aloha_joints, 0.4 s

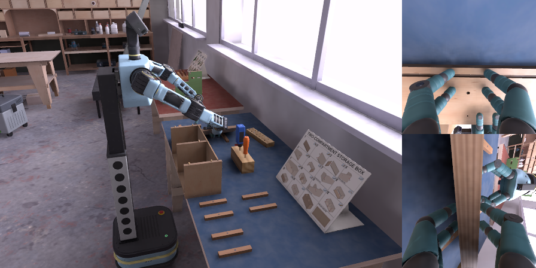R joints 60 18 -100 54 -31 40 81, 512 40 922, 0 83 -56, 1 56 83, 34, tips 19 -25 131, 19 26 132, -19 25 131, -19 -25 131. L joints 62 43 -102 77 -58 40 7, 469 131 889, 0 -61 -79, 100 0 0, 50, tips 18 33 131, 19 -33 131, -19 -33 131, -19 32 131. Torso joints 859. Base. Camera -7 -1643 1735, 23 87 -43, 97 -25 -1
[1.088, 0.753, -1.783, 1.335, -1.009, 0.691, 0.126, 0.44, 0.018, 0.033, 0.131, 0.019, -0.033, 0.131, -0.019, -0.033, 0.131, -0.019, 0.032, 0.131, 1.050, 0.317, -1.737, 0.940, -0.547, 0.694, 1.409, 0.31, 0.019, -0.025, 0.131, 0.019, 0.026, 0.132, -0.019, 0.025, 0.131, -0.019, -0.025, 0.131, 0.859, 0.000, 0.000, 0.000]

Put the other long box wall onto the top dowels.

[1.069, 0.744, -1.775, 1.322, -1.001, 0.678, 0.104, 0.48, 0.019, 0.033, 0.131, 0.019, -0.035, 0.132, -0.019, -0.033, 0.131, -0.019, 0.033, 0.131, 1.044, 0.297, -1.737, 0.918, -0.547, 0.690, 1.408, 0.30, 0.019, -0.025, 0.131, 0.019, 0.025, 0.131, -0.019, 0.025, 0.132, -0.019, -0.025, 0.131, 0.859, 0.000, 0.000, 0.000]
